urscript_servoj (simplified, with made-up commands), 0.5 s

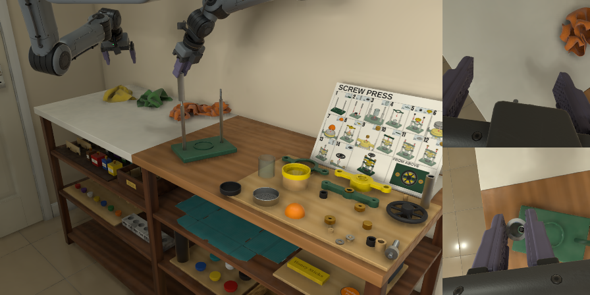R joints 67 34 -97 109 -39 -28 -93, 437 10 321, 27 48 -83, 87 -50 0, 22. L joints 12 9 -2 94 3 -74 18, 608 324 320, 54 16 -83, 31 -95 2, 94. Torso joints 780. Base. Camera -896 -480 648, 89 23 -40, 24 -97 -2
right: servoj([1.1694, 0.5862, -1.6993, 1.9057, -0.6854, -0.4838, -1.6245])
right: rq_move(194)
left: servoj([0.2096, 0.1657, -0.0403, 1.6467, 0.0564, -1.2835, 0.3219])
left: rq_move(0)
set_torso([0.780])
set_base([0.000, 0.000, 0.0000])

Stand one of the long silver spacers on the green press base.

right: servoj([1.0993, 0.5672, -1.7396, 1.8199, -0.5734, -0.4823, -1.7329])
right: rq_move(255)
set_base([0.000, 0.000, -0.0001])
